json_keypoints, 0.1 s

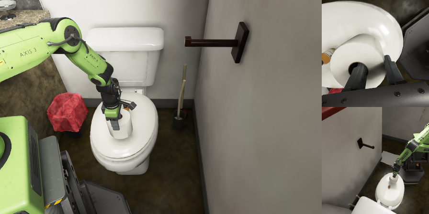R 277 -338 563, 0 0 -100, -88 47 0, 40. Camera -343 -255 1276, 63 -31 -72, -45 -89 -1
{"arm": {"points": [277.1, -338.2, 683.1, 303.7, -352.4, 563.0, 250.4, -323.9, 563.1]}}

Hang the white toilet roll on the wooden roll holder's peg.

{"arm": {"points": [276.6, -338.4, 691.2, 302.3, -352.1, 571.1, 250.6, -324.5, 571.2]}}
